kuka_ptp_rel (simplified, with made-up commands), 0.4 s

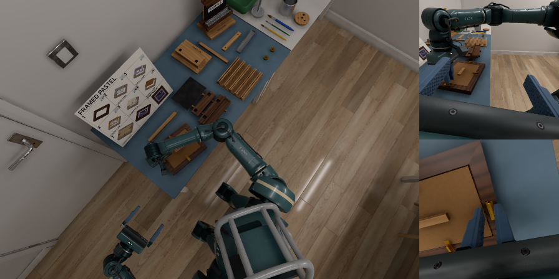R joints 87 22 -88 76 -92 90 -107, 535 -91 57, 0 1 -100, 33 95 1, 16. L joints 30 48 -16 111 -47 70 -68, 398 134 225, -6 -100 -7, -98 8 -20, 110. Torso joints 259. Base. Camera 250 -77 1154, 13 -20 -97, -84 -55 0

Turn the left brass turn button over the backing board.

R: PTP_REL {A1 -0.43, A2 -0.26, A3 -0.25, A4 -0.40, A5 -0.23, A6 -0.35, A7 -1.51}
